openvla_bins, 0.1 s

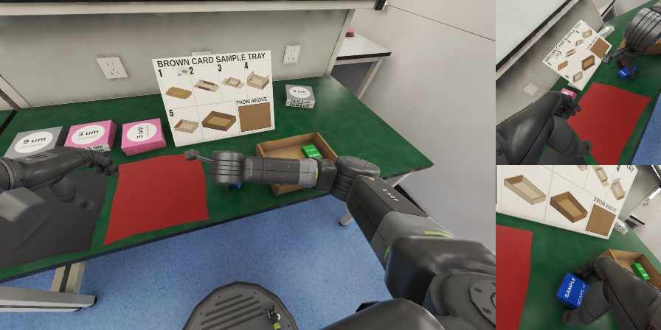R -55 40 629, -14 59 79, 31 -74 60, 76, tips 15 2 124, 21 92 125, 4 92 125, -13 93 122, -27 93 108. L -308 47 385, -3 55 84, -20 82 -54, 59, tips 15 -10 124, 21 -84 125, 4 -84 125, -13 -84 121, -28 -87 109. Base. Head -17 43. Camera 536, 5 -62 -78

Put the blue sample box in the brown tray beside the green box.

128 128 128 128 128 128 156 128 133 128 128 123 128 128 123 128 128 123 128 128 123 128 128 128 128 128 128 128 157 128 128 128 128 128 128 128 128 128 128 128 128 128 128 128 128 128 128 128 128
